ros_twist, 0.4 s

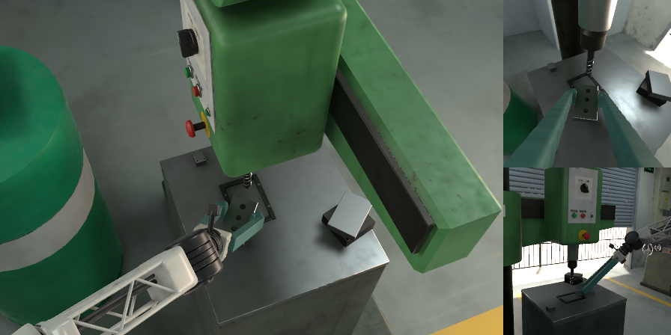R 834 -126 72, 66 8 -75, 10 -99 -1, 69. Camera 157 -444 1450, 50 21 -84, 41 -91 1

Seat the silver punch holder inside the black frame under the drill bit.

twist: {linear: {x: 0.084, y: 0.008, z: -0.006}, angular: {x: 0.00, y: -0.01, z: 0.70}}
gripper: {position: 0.053}
